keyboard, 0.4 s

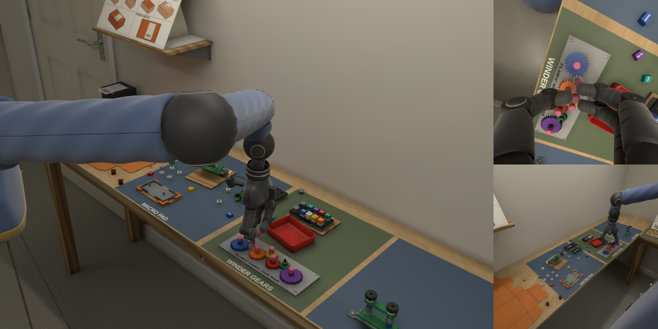R 33 829 1116, -1 100 0, 41 0 91, 5, tips 0 -16 158, 15 10 159, -15 14 160. Base. Camera 1699, 1 49 87, 100 -1 0

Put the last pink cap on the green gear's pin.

> d57 f14 s53 e5 x2
